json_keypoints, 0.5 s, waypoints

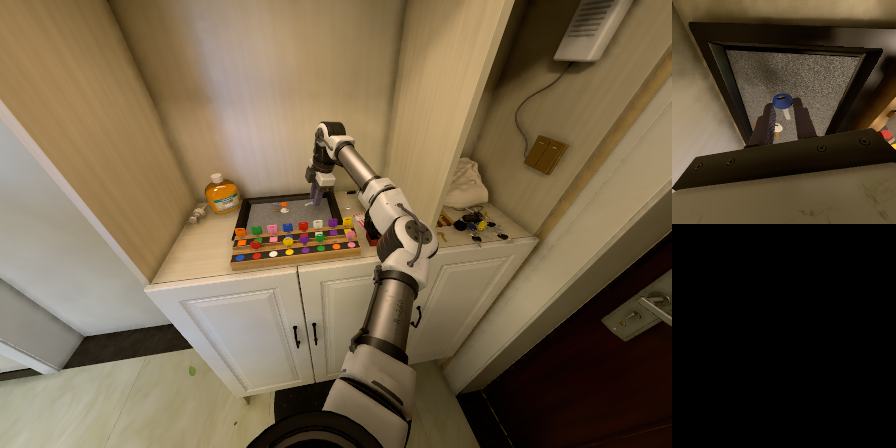R 901 -85 62, 16 23 -96, -96 -19 -20, 25. Base. Head -12 38. Camera 254 -18 458, 77 -17 -61, -21 -98 0
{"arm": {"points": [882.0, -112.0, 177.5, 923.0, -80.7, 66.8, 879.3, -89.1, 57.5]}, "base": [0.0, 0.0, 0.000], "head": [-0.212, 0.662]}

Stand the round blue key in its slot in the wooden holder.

{"arm": {"points": [767.8, 8.1, 216.8, 831.1, 10.9, 114.4, 816.4, -1.1, 107.0]}, "base": [0.1, -0.1, 0.000], "head": [-0.213, 0.662]}
